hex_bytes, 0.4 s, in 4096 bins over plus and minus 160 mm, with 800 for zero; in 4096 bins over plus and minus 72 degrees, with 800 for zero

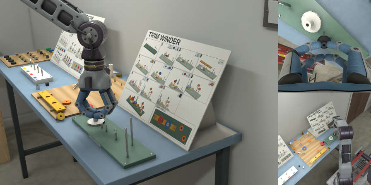R -148 450 1004, -3 100 -8, 94 0 -33, 11, tips 18 -14 131, 18 13 131, -18 8 129, -18 -8 129. Base. Camera 1335, -2 35 94, 100 4 0

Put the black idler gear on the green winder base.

87E7F98B97F2801801FFF8007F480580080D8078008108058007F0805800800800
